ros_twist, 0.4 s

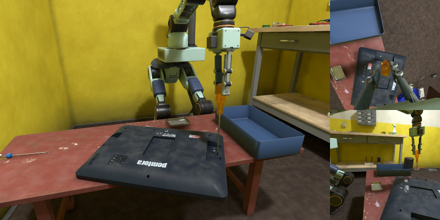R 755 -74 270, 14 -2 -99, 99 1 14, 32. Camera 1342 -415 443, -91 22 -36, 24 97 -1

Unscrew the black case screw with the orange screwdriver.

twist: {linear: {x: 0.018, y: -0.011, z: 0.002}, angular: {x: 0.31, y: -0.04, z: -2.04}}
gripper: {position: 0.000}
